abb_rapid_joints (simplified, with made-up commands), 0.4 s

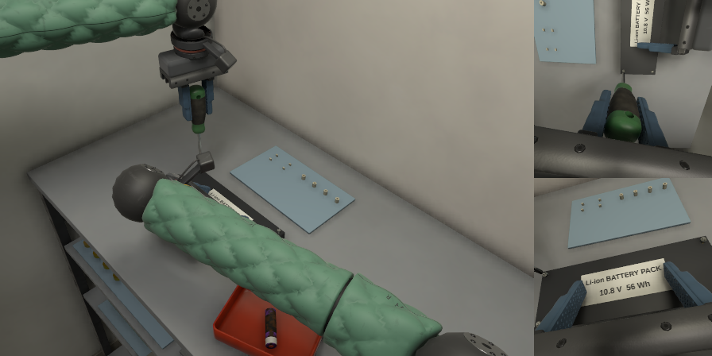R joints 48 24 -72 97 3 -100 96, 826 -84 56, 61 -45 -65, -60 -80 0, 100. L joints 79 17 -84 71 79 -88 -85, 927 -19 199, 0 0 -100, -66 75 0, 32. Torso joints 842. Base. Camera 208 -237 698, 74 8 -67, 14 -99 4
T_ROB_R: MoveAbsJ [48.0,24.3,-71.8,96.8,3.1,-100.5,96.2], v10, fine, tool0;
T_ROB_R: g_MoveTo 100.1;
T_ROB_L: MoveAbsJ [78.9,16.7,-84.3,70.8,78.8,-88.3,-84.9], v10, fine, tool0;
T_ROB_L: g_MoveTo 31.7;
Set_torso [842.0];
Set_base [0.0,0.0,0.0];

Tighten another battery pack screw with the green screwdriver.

T_ROB_R: MoveAbsJ [47.7,24.3,-71.7,96.5,3.4,-100.0,96.4], v10, fine, tool0;
T_ROB_L: MoveAbsJ [76.0,16.2,-79.4,70.3,74.7,-91.2,-33.6], v50, fine, tool0;
T_ROB_L: g_MoveTo 0.3;
Set_base [-0.1,0.0,0.0];
